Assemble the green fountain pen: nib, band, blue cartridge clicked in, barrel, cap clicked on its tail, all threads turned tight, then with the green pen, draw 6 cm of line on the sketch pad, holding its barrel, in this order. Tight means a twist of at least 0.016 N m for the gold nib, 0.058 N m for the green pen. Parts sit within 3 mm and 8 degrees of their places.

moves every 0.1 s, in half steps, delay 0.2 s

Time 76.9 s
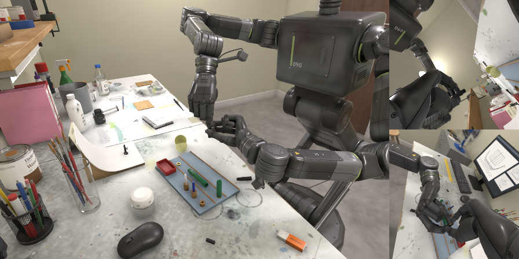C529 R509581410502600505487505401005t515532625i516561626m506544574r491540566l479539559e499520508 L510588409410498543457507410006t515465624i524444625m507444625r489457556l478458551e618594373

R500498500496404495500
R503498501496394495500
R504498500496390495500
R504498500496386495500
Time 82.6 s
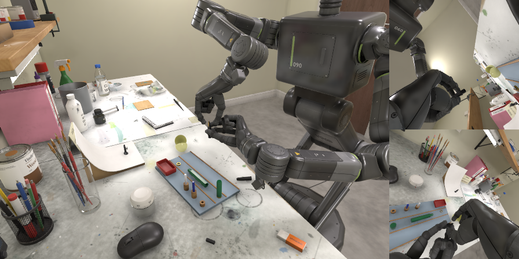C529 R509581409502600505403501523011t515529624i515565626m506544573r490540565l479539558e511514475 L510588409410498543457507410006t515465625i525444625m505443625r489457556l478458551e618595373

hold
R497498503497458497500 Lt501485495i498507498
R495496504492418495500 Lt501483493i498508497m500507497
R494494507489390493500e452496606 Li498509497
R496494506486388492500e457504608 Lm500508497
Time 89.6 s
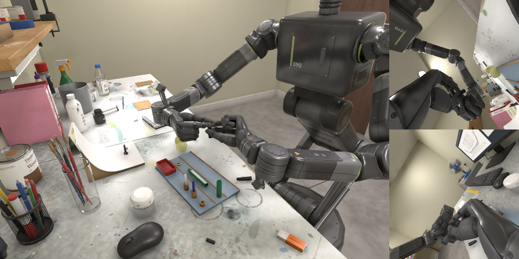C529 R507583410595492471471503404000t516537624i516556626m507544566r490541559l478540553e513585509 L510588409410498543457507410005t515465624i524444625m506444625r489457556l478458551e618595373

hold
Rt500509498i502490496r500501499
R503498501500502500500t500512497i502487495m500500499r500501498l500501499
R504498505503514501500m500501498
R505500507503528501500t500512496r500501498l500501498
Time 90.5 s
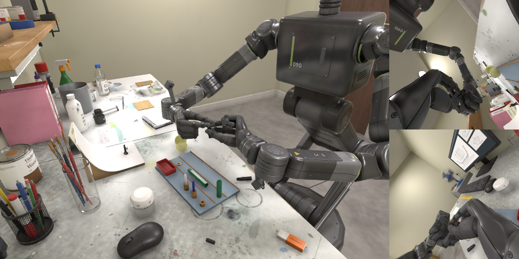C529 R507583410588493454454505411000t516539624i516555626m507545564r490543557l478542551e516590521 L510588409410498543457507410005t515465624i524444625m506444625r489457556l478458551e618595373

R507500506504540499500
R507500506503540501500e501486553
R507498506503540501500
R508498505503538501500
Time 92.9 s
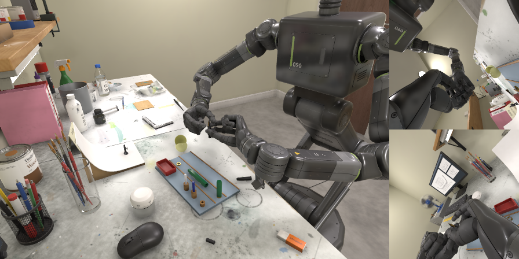C529 R507583411554496416416508446011t516528623i515565625m507544570r490541562l479539557e515583541 L510588410410498543457507410006t515464624i524444625m506443626r489457556l478458551e618595373

R493496520m499500502r500500502
R486496531m500500502r500500502
R483496534t497498500m500500502
R485496527t497500500r500499501l501500501
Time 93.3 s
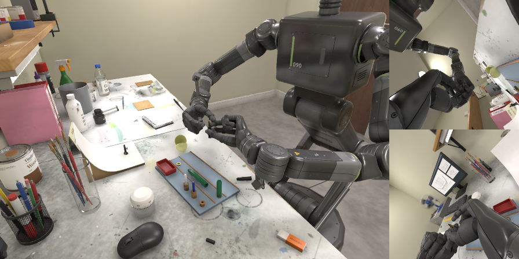C529 R506583413554496416416508446015t516525624i515565625m506544573r490541564l478539559e515583542 L510588409410498543457507410005t515464624i524444625m505444625r489457556l478458551e618595373

R493494515t500504500r500499501 Lt502479492m500509495
Rt502505500
Rt502505500
hold
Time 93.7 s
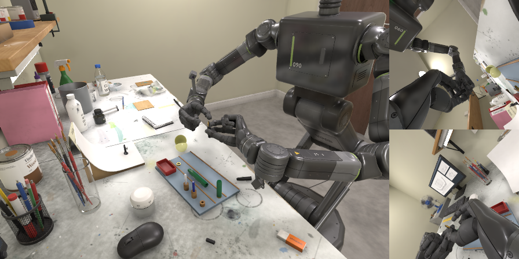C529 R503582418554496416416508446014t513525624i515565625m506544574r490540566l479539560e518585546 L510588410410498543457507410005t516465624i524444625m505444625r489457556l478458551e618595373

R502498499
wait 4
R502496499
R501496497
Lt501479492
hold
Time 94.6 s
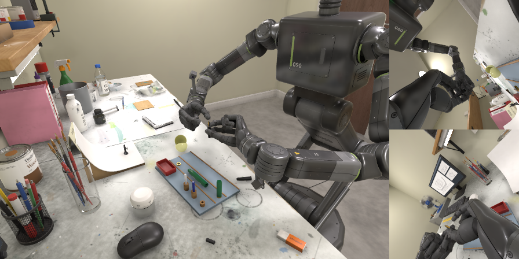C529 R503582418554496416416508446010t515529624i515565625m506544574r490540566l479539560e518585546 L510588410410498543457507410005t515465624i524444625m505444625r489457556l478458551e618595373

hold
R497496508506488511500
R489492515513478518500 L504496499505500496500
R482488522518470525500 L505486492525502480500
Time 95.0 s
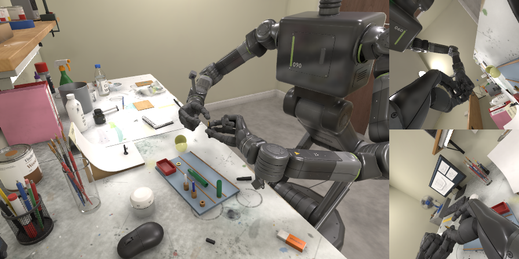C529 R503582417554496416416508446010t515529624i515565625m506544574r490540566l479539560e518585546 L510588409410498543457507410005t515465624i524444625m505444625r489457556l478458551e618595373

R484488521518470525500 L510476481549504460500
R486486518518468525500 L512466476566506447500
R487486516518468525500 L514466474571506443500
R488482513519468527500 L514466474574506440500
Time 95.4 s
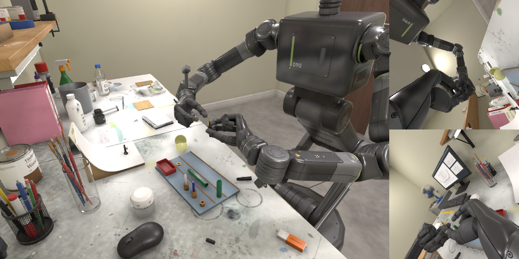C529 R501582421567512426426503433010t515529624i515565625m506544574r490540566l479539560e515581545 L510586408410503544458525413005t514465624i524444625m505444625r489457556l478458551e618595373

R489480511519470527500 L513468472574506440500
R492474507527480537500 L512472474572506443500
R493470505535488549500 L510478477572504443500
R499464503542496559500 L508486482574504440500
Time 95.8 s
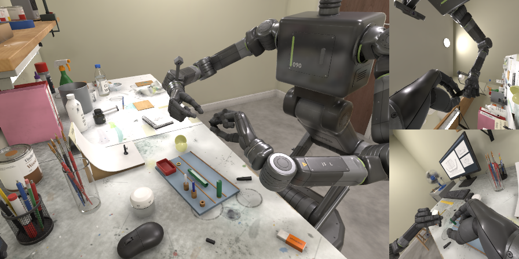C529 R498580424576532444440500420010t515529624i515565625m506544574r490540566l479539560e509575541 L513581403415514551475575439005t514465624i524444625m505444625r489457556l478458551e621596373

R500462500544500560500 L507492485574504440500
R503460497544502565500e468414472 L505500485571502439500
R503460492544502565500e470418456 L502508489568498438500
R507462489544502567500e474422442 L501516491568496436500
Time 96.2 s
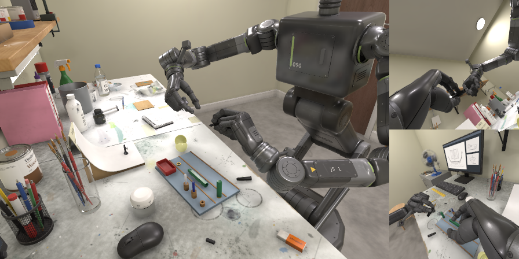C529 R497576425561568460445501417010t515529624i515565625m506544574r490540566l479539560e503560538 L514578400423518562509598482005t514465624i524444625m505444625r489457556l478458551e627597372

R510468486546502564500 L500522496568494436500
R514472480542502561500 L499528498568494436500
R517478472537502552500 L496532501568494436500
R526486460523502534500 L494536502568494436500
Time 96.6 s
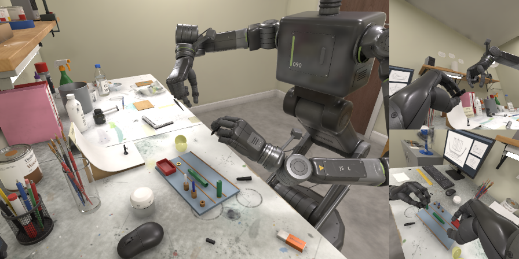C529 R496570425525596484443501418010t515529624i515565625m506544574r490540566l479539560e498546529 L514581398430518569548584526005t514465624i524444625m505444625r489457556l478458551e635597371

R534496449510500515500 L494536502567494434500
R543506439 L496536501565496435500
R549512430 L496534501562496438500
R552516427e511500421 L499524503542496458500
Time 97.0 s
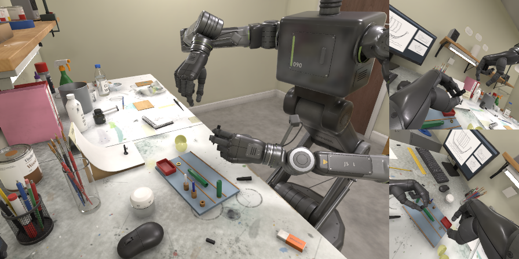C529 R499568418500600500442500419010t515529624i515565625m506544574r490540566l479539560e496539513 L513588398435514574573538557005t514465624i524444625m505444625r489457556l478458551e639593366

R550520430e514500424
R540522447 L501500502
R526526467
R512532487
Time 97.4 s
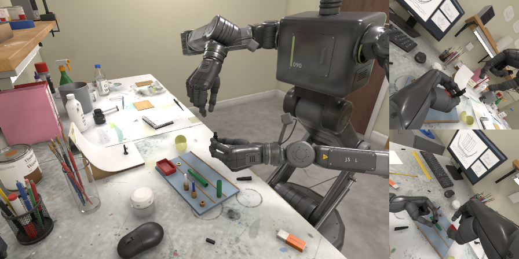C529 R508571404500600501442501418010t515529624i515565625m506544574r490540566l479539560e498539498 L513593399436510576577497564005t514465624i524444625m505444625r489457556l478458551e638587361

R505532496
R503522501
hold
hold
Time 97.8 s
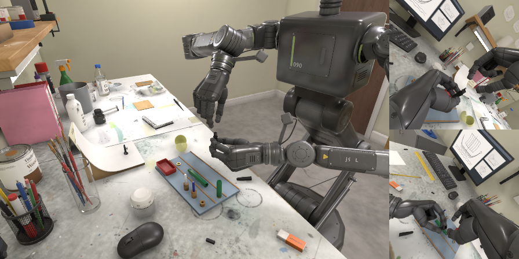C529 R512577400500600500442500418010t515529624i515565625m506544574r490540566l479539560e500542494 L513593398436510576577498564005t514465624i524444625m505444625r489457556l478458551e638587361

Lt501479492m501509496
hold
hold
hold
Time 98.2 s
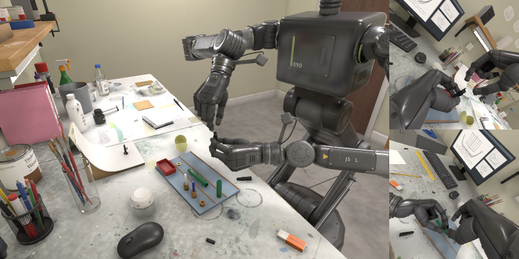C529 R512578400500600500442500418010t515529624i515565625m506544574r490540566l479539560e500543494 L513593398436510576577498564005t514465624i524444625m505444625r489457556l478458551e638587361

hold
hold
R500498504 L501496504
Lt503480492m498510495
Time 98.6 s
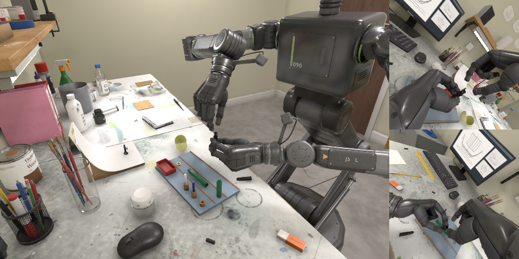C529 R512578400500600500442500418010t515529624i515565625m506544574r490540566l479539560e500543494 L513593398436510576577498564005t513464624i524444625m507443626r489457556l478458551e638587361

R500498504
hold
hold
hold
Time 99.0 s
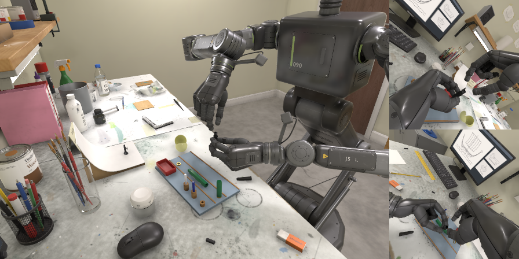C529 R512578400500600500442500418010t515529624i515565625m506544574r490540566l479539560e500543494 L513592399436510576577498564005t514464624i524444625m506443626r489457556l478458551e638587361

R504510505494500502500
R507522506489500504500
R507528508489500504500
R505524507493500503500
R501518504496500501500
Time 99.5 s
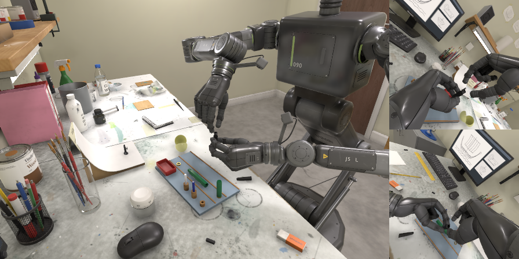C529 R512581400499600496442496418010t515529624i515565625m506544574r490540566l479539560e499544496 L513592399436510576577498564005t514464624i524444625m506443626r489457556l478458551e638587361

R501514502 L501498502
R501506502
hold
Lt504480492
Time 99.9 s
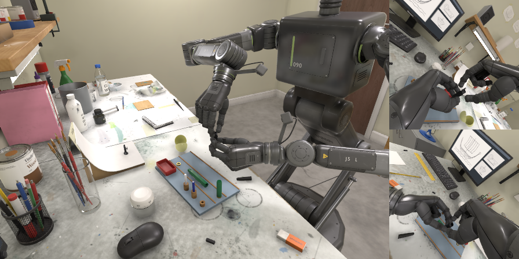C529 R512585401498600494442494418010t515529624i515565625m506544574r490540566l479539560e499548498 L513592399436510576577498564005t514464624i524444625m506443626r489457556l478458551e638587361

hold
hold
Rt500504500i500495500
R501498502
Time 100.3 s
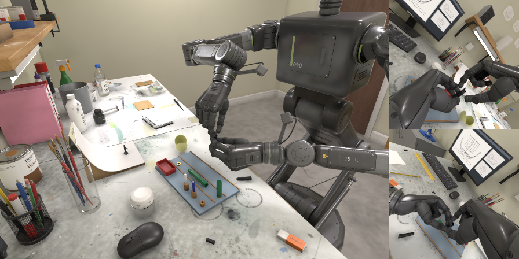C529 R512585401498600494442494418010t515529624i515565625m506544574r490540566l479539560e499548498 L513592399436510576577498564005t515464624i524444625m506443625r489457556l478458551e638587361

Rt500504500i500495500
Rt500504500i501495500
Rt500504500i501495500
Rt500504500i501495500
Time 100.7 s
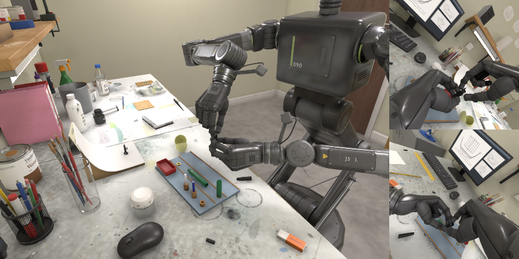C529 R512585401498600494442494418004t515533624i516560626m506544574r490540566l479539560e499548498 L513592399436510576577498564005t515464624i524444625m506443625r489457556l478458551e638587361

Rt500505500i500500499
Rt500503499i500496498
Rt501507498i501491497m500500497r500501498l500500498
Rr500500497
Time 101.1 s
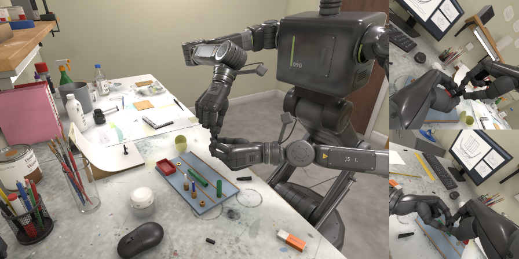C529 R512585401498600494442494418000t515536625i516558626m506544574r490540566l479539560e499548498 L513593399436510576577498564005t515464624i524444625m506443625r489457556l478458551e638587361

Rt501506498m500500497l501500497
Rm500500497r500500497
Rm500500497r500500497l501500497
Rm500500497
Rm500500497r500500497l500500498
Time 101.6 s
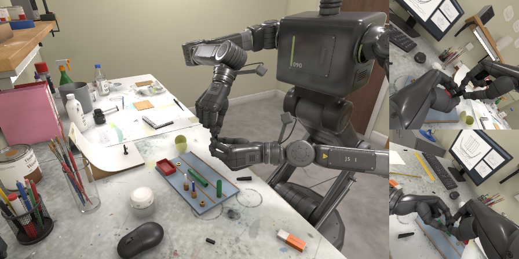C529 R512585401498600494442494418000t515536624i516557626m506544571r490540563l479539557e499548498 L513592399436510576577498564005t515464624i524444625m506443625r489457556l478458551e638587361

hold
Rm500500497r500501498l500501498
Lt502484494i498507497m500508496
Lt501495499i499502499m500503499
Rr500501499l500501499 Lt500501500i500499500m500499500
Lt500501500i500499500m500498500
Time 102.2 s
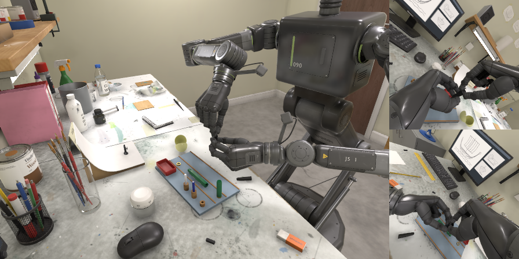C529 R512585401498600494442494418000t515536624i516556626m506544565r490541559l479540553e499548498 L513592399436510576577498564006t515465624i524444625m506443625r489457556l478458551e638587361

Lt500501500i500498500m500498500
Lt500501500i500497500m500498500
Lt501505500i500493500m500494500r500501501l500501501
Lt501511500i500489501m500489500r500500503l500500503
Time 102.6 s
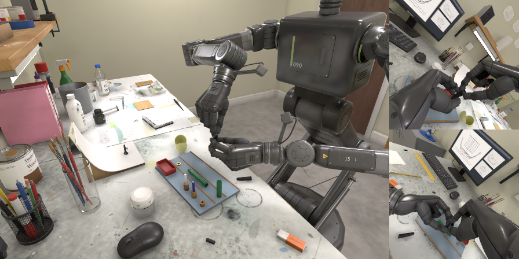C529 R512585401498600494442494418000t515536624i516556626m506544565r490541558l478541552e499548498 L513592399436510576577498564010t514467624i524442625m506441626r489457556l478458551e638587361

Li500490500r500502506l500501504
Lt500505500r500501504l501502506
Lr501503504
Lt500499500r501502503l501500502
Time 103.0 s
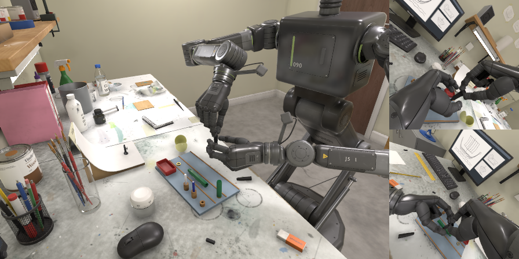C529 R512585401498600494442494418000t515536624i516556626m506544565r490541558l478541552e499548498 L513592399436510576577498564031t515477624i524432625m506431626r490458560l477459555e638587361

Lm501500500r500501503l501500502
Lr500500502
L502498499
L511496489r500499501l500501501
L524492474
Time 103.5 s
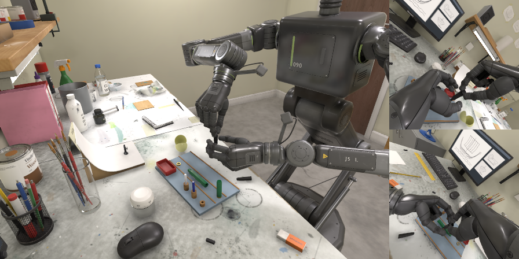C529 R512585401498600494442494418000t515536624i516556626m506544565r490541558l478541552e499548498 L513592399436510576577498564031t515476624i524430625m506430626r490461565l479460559e638587361

L539482455
Rt500508498i501494498r500501499 L550472440
L562460425
L565454424
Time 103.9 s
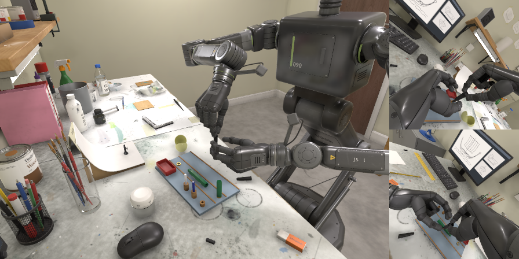C529 R512585401498600494442494418000t515536624i516556626m506544565r490541558l478541552e499548498 L517591394436510576577498564031t515476624i524430625m507430626r490460566l479461560e642583358

L546464446
hold
hold
hold
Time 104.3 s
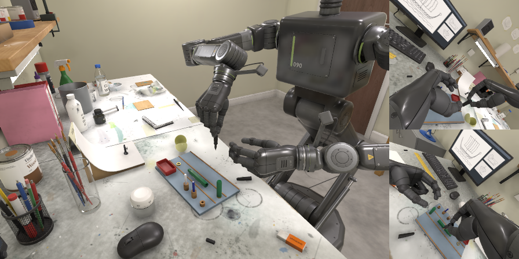C529 R513585401498600494442494418000t514536625i516556626m506544565r490542557l478541552e499548498 L528584381436510576576498564031t515476624i524430625m507430626r490460566l478461560e653570351

hold
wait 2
Lt500504501i500495502m499504497
L501498502t499514502i497483503m498517486
Lt500526501i496472501m499523470
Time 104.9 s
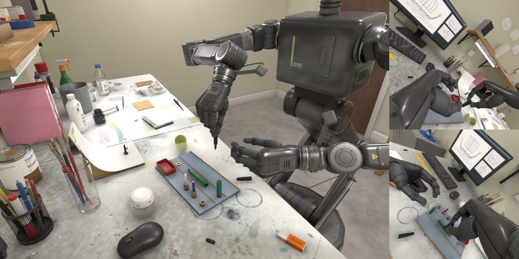C529 R513585401498600494442494418000t514536625i516556626m506544565r490542557l478541552e499548498 L528584381436510576577498564031t515476624i524430625m507430626r490460566l478461560e653569351

Lt500530498i495471497m500519461
Lt501523496i494481495m501511467
hold
hold
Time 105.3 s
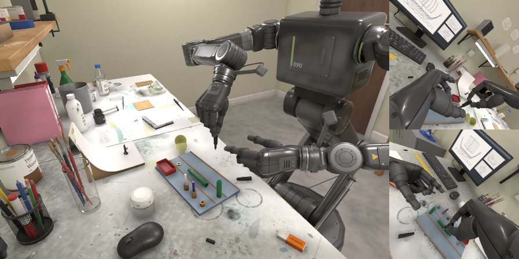C529 R512585401498600494442494418000t514536625i516556626m506544565r490542557l478541552e499548498 L528584380436510576577498564057t515500626i520403627m505453596r490460566l478461560e653569351

Rt502507498 Lt500502500m500500495
hold
hold
R485498523 L486502503486502490500t500490502i499503501
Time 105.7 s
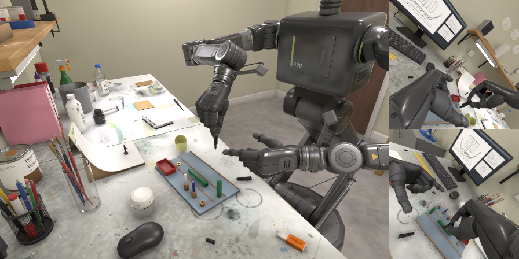C529 R513585401498600494442494418000t514536625i516556626m506544565r490542557l478541552e499548498 L528584380436510576577498564069t515512623i516398625m506457577r490460566l478461560e653569351

R471496543e490492547 L471506502471502479500t500485501i499509500
R458496559502500499500 L461506500462502472500t500484501i500511500
R457494561 L460508500458502469500t500488500i500509499
R457494561504500499500 L460510500458504467500t500488500i500509500
